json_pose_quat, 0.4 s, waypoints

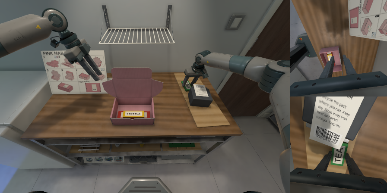R 792 -330 29, 20 2 -98, -11 99 0, 56. L 616 251 247, 0 -31 -95, 100 0 0, 36. Base. Head 0 47. Camera 136 1 604, 68 0 -73, 0 -100 0
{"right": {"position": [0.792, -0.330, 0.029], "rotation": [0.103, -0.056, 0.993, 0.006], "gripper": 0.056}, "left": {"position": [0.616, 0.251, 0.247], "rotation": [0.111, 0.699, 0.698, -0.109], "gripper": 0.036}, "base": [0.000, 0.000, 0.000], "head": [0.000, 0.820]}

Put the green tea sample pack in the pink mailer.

{"right": {"position": [0.775, -0.318, 0.152], "rotation": [0.104, -0.160, 0.981, 0.017], "gripper": 0.050}, "left": {"position": [0.616, 0.250, 0.247]}}
